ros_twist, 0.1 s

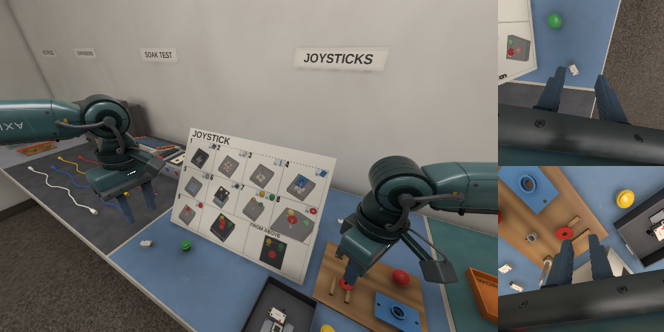R 337 -202 106, -1 1 -100, -56 83 1, 21. L 439 236 169, 0 1 -100, -81 59 1, 38. Base. Camera 119 0 472, 86 0 -51, 0 -100 0

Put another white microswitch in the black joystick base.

right_twist: {linear: {x: 0.035, y: -0.216, z: 0.055}, angular: {x: -0.04, y: -0.01, z: -0.60}}
right_gripper: {position: 0.021}
left_twist: {linear: {x: 0.091, y: 0.092, z: -0.202}, angular: {x: -0.05, y: 0.02, z: 1.41}}
left_gripper: {position: 0.030}
cmd_vel: {linear: {x: 0.000, y: 0.000}, angular: {z: 0.00}}
